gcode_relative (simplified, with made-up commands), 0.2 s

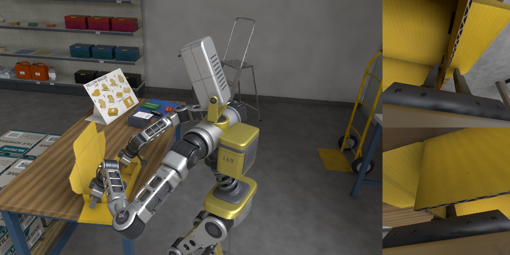R 507 143 833, 50 27 -82, -48 88 0, 2. L 403 381 847, 36 20 -91, -47 88 1, 36. Base. Camera -432 944 1723, 47 -74 -48, -84 -54 3

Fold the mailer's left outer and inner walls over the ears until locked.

T1 G91 G1 X0.0 Y0.0 Z0.0 A0.0 B0.0 C0.0 S0.0
T2 G91 G1 X-6.6 Y-0.6 Z33.1 A-3.0 B3.6 C-0.1 S60.1
